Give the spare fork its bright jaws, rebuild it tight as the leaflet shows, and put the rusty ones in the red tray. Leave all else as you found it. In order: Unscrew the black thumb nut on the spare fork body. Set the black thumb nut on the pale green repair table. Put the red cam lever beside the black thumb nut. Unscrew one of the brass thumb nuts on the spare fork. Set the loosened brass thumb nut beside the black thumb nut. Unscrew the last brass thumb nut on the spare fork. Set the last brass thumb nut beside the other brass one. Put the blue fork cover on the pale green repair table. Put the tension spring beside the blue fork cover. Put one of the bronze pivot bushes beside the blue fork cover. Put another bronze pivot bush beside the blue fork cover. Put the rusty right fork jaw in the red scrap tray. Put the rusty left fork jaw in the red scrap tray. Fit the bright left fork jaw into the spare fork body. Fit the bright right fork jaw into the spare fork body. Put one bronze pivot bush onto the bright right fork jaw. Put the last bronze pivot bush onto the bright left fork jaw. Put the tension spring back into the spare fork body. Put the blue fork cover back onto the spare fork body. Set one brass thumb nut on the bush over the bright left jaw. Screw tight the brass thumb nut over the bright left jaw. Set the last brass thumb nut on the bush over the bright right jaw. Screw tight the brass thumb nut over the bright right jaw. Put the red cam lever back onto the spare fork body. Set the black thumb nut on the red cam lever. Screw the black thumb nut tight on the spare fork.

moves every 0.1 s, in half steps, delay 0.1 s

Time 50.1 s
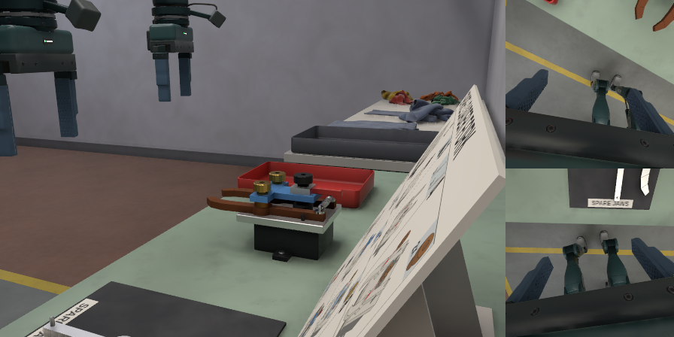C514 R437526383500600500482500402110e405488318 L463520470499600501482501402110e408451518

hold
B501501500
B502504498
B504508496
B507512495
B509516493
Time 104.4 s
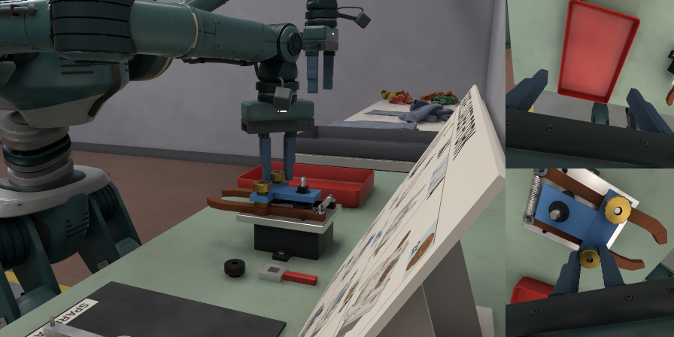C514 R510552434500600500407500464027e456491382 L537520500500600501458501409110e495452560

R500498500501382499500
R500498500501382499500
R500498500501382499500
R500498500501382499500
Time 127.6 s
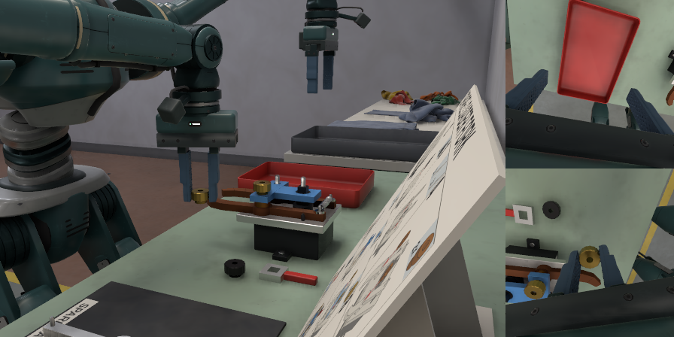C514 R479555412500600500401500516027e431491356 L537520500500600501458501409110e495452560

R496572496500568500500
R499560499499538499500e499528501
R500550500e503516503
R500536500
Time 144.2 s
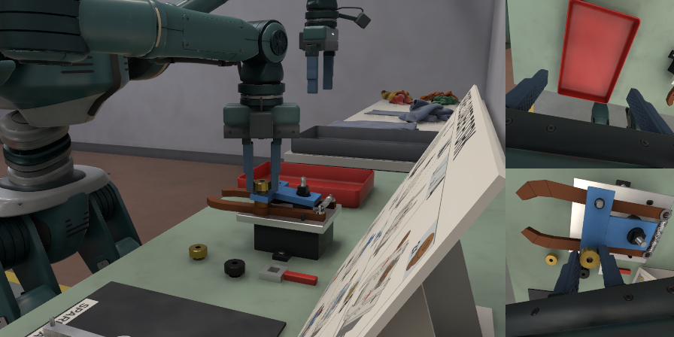C514 R503551419500600500600500506027e447491369 L537520500500600501458501409110e495452560

R500500500501382499500e501496499
R500500500501382499500
R500500500501382499500
R500500500501382499500
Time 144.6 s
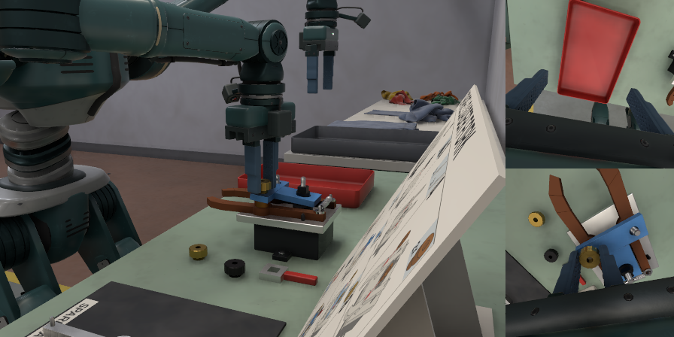C514 R503551419500600500559500581027e447491370 L537520500500600501458501409110e495452560

R500500500501382499500
R500500500501382499500
R500500500501382499500
R500500500500380500500e501496499
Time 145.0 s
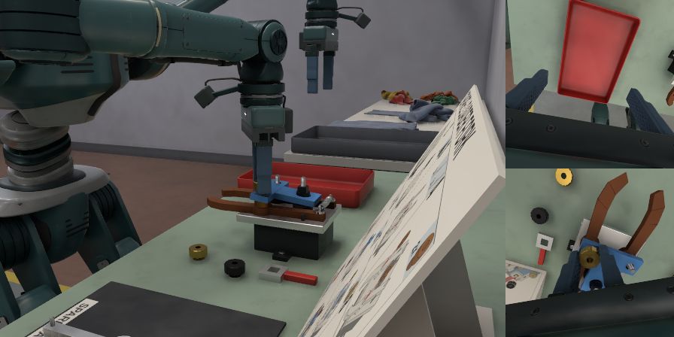C514 R503551419500600500474500597027e447491369 L537520500500600501458501409110e495452560

R500500500501380501500
R500500500501382501500
R500500500501382499500
R500500500503382500500
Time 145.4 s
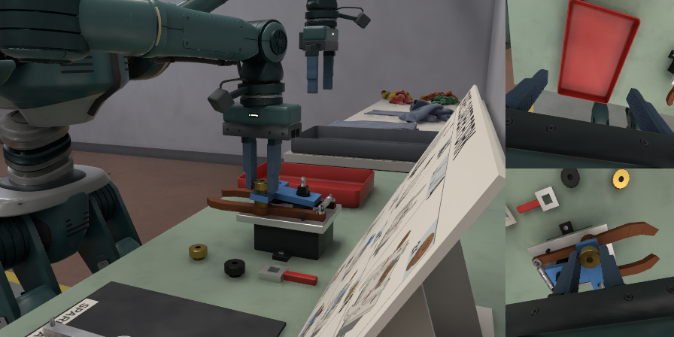C514 R503551419500600499408500540027e447491370 L537520500500600501458501409110e495452560

R500500500500382500500
R500500500500382500500
R500500500500382500500e503494500
R500500500500382500500
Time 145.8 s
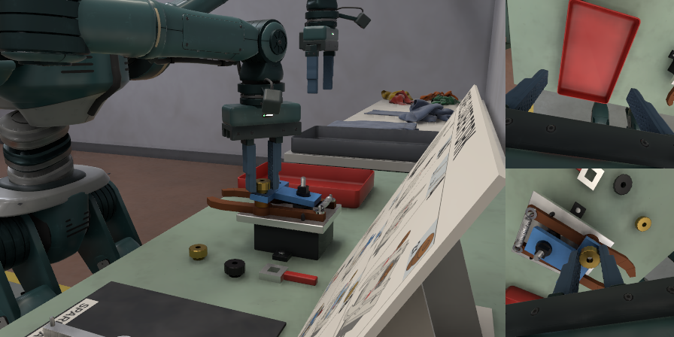C514 R503551419500600500411500454027e447491369 L537520500500600501458501409110e495452560

R500500500500382500500
R500500500500382500500
R500500500500382500500
R500500500501390499500
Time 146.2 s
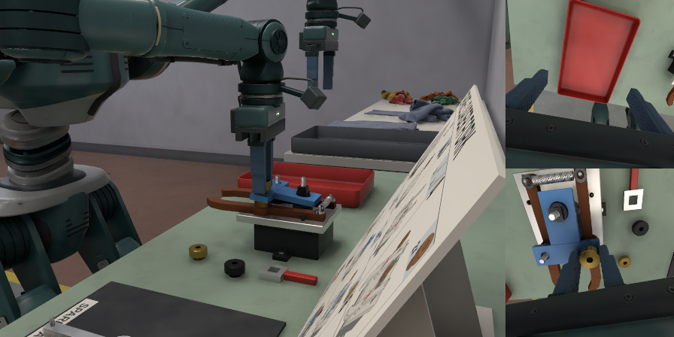C514 R503551419500600500480500402027e447491370 L537520500500600501458501409110e495452560

R500500500500430500500
R500500500500474500500
hold
hold
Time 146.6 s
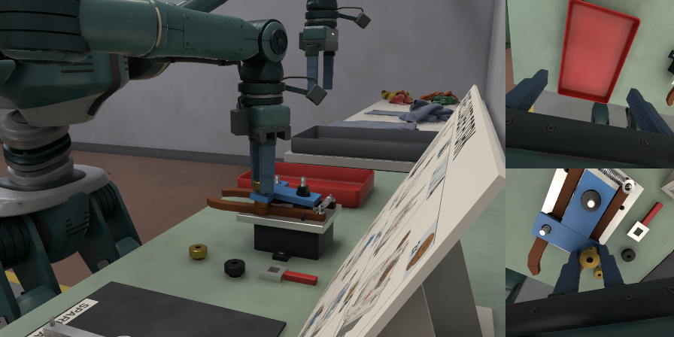C514 R503551419500600500533500405027e447491370 L537520500500600501458501409110e495452560

R500500500500550500511
R500500500500600500500
R500500500500618500500
R500500500500618500500e500494497
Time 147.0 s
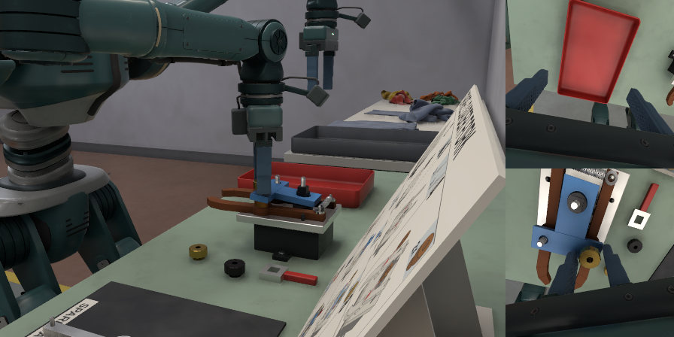C514 R503551419500600500497500400038e447491370 L537520500500600501458501409110e495452560

R500500500500618500500
R500500500500618500500
R500500500500618500500
R500500500500618500500
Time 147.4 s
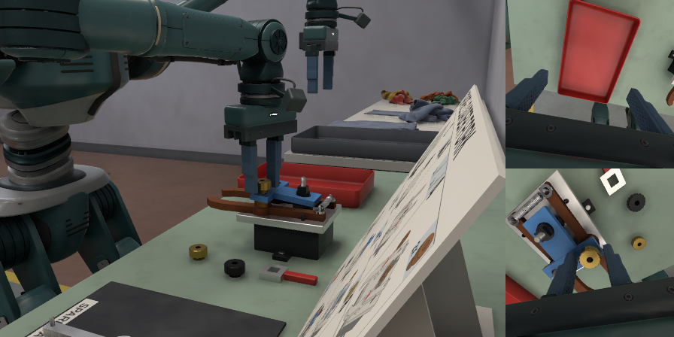C514 R503551419500600500420500440038e447491369 L537520500500600501458501409110e495451560

R500500500500618500500
R500500500500618500500
R500500500500618500500
R500500500500618500500e501496499
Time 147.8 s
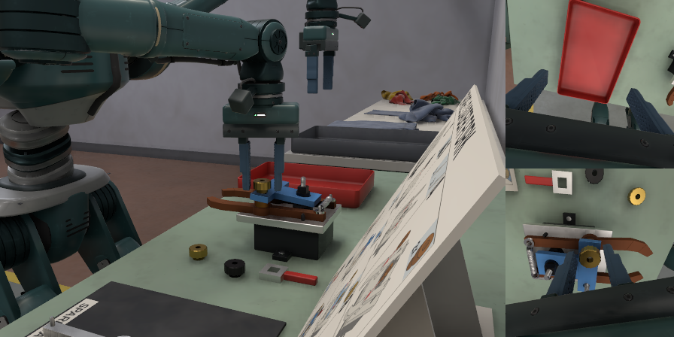C514 R503551419500600500403500524038e447491369 L537520500500600501458501409110e495451560

R500500500500618500500
R500500500500618500500
R500500500500618500500
R500500500500618500500
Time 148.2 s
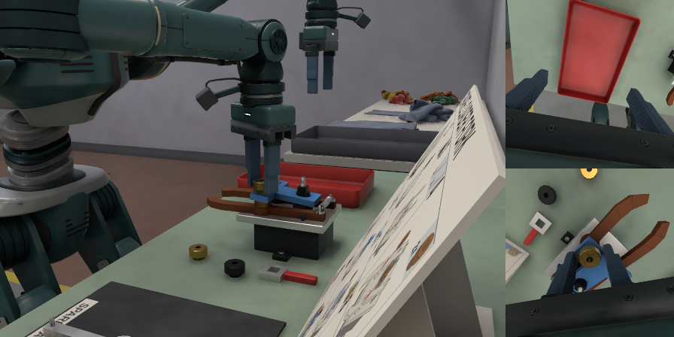C514 R503551419500600500458500591038e447491369 L537520500500600501458501409110e495452560

R500500500500618500500
R500500500500618500500
R500500500500618503500e501494499
R500500500500618503500
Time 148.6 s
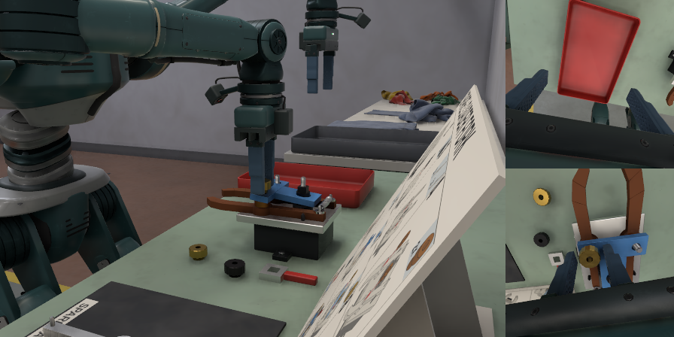C514 R503551419501600500544500590038e447491369 L537520500500600501458501409110e495452560

R500500500500618500500
R500500500499618499500
R500500500500618500500
R499500501500610500500
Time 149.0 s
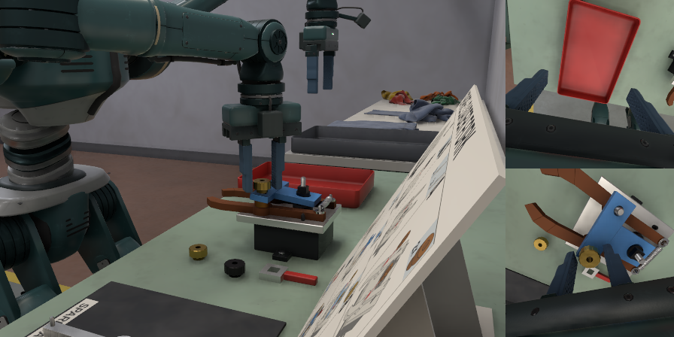C514 R503551419501600500598499522038e447490369 L537520500500600501458501409110e495451560

R500500500500570500500
hold
hold
hold
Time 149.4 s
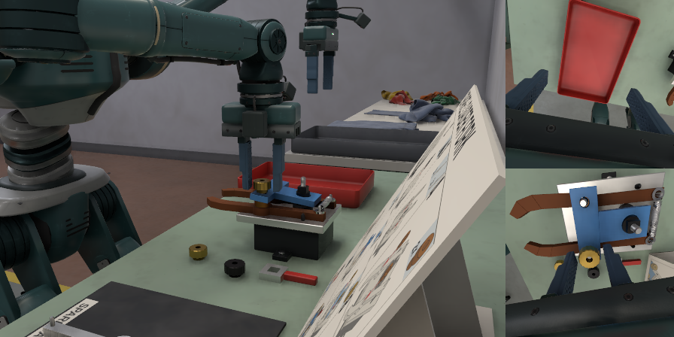C514 R503551419501600500595499470038e447491369 L537520500500600501458501409110e495451560

R500500500501500501482
hold
hold
R500500500
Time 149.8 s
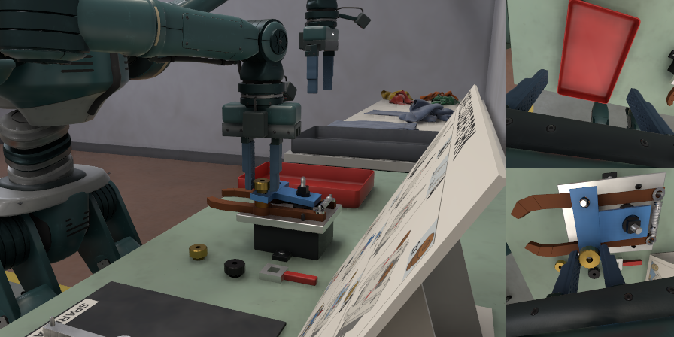C514 R503551419500600501595500470028e447491369 L537520500500600501458501409110e495451560

R500500500499474499500
R500500500499426499500
R500500500500392500490
R500500500500384500500
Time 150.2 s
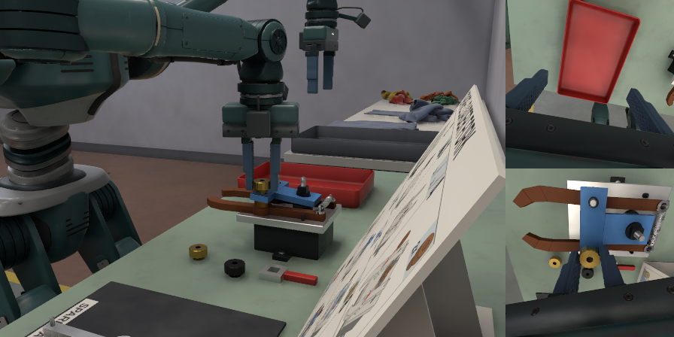C514 R503551419500600500600500495027e447491369 L537520500500600501458501409110e495451560

R500500500500382500500
R500500500500382500500e501496499
R500500500501382499500
R500500500501382499500
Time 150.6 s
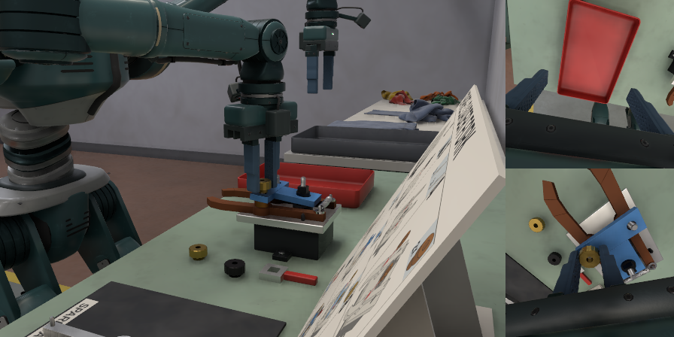C514 R503551419500600500567500574027e447491370 L537520500500600501458501409110e495451560

R500500500500382500500
R500500500501382499500
R500500500501382499500
R500500500500380500500
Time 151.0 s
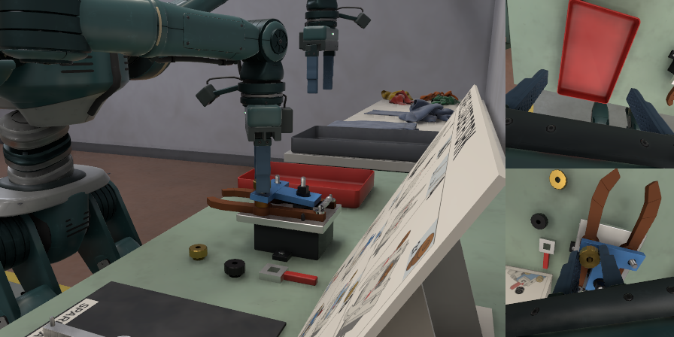C514 R503551419500600500485500599027e447491369 L537520500500600501458501409110e495452560

R500500500501380501500
R500500500501382501500e501496499
R500500500503382500500
R500500500503382500500
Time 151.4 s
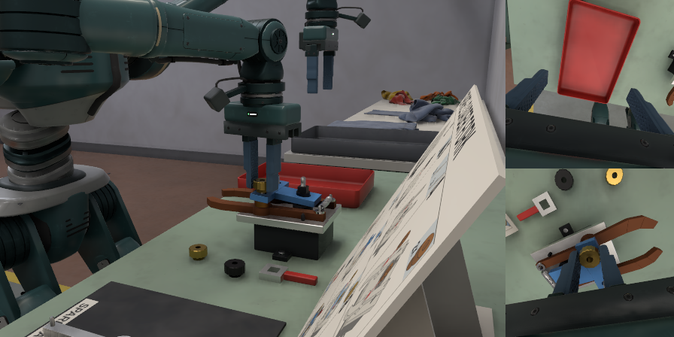C514 R503551419500600499413500550027e447491370 L537520500500600501458501409110e495452560

R500500500501382501500
R500500500500382500500
R500500500500382500500
R500500500500382500500
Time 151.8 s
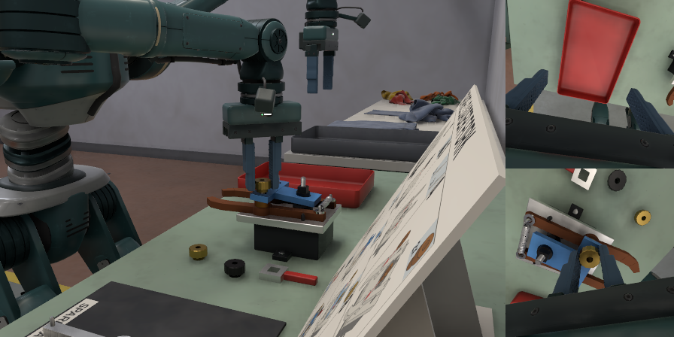C514 R503551419500600500407500464027e447491369 L537520500500600501458501409110e495452560

R500500500500382500500e501496499
R500500500501382501500
R500500500501382501500
R500500500501382499500
